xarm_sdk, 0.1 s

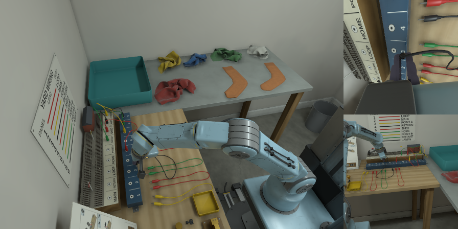R 667 -195 86, 27 -18 -95, -95 -22 -23, 10. Base. Camera 624 348 865, -14 -71 -69, -98 20 0
arm.set_servo_cartesian([666.9, -194.8, 86.3, -166.4, -13.2, -79.8])
arm.set_gripper_position(121)
base.move(0.0, 0.0, 0.0)

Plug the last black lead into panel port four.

arm.set_servo_cartesian([673.4, -200.5, 87.7, -170.6, -25.2, -60.9])
arm.set_gripper_position(0)
base.move(0.1, -0.3, 0.0)
